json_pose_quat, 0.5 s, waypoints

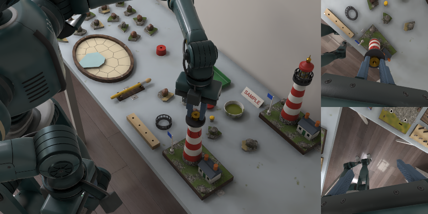R 347 -332 1176, 0 0 -100, 0 -100 0, 110. L 481 108 1031, 0 0 -100, 99 -12 0, 24. Base. Camera 583 -626 1850, -18 66 -73, 97 26 -1
{"right": {"position": [0.347, -0.332, 1.176], "rotation": [0.000, -1.000, 0.000, 0.000], "gripper": 0.110}, "left": {"position": [0.481, 0.108, 1.031], "rotation": [0.001, -0.748, -0.663, 0.001], "gripper": 0.024}, "base": [0.000, 0.000, 0.000]}

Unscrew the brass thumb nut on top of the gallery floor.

{"left": {"position": [0.481, 0.107, 1.030], "rotation": [0.002, -0.879, -0.477, -0.001], "gripper": 0.039}, "base": [-0.001, 0.000, 0.001]}
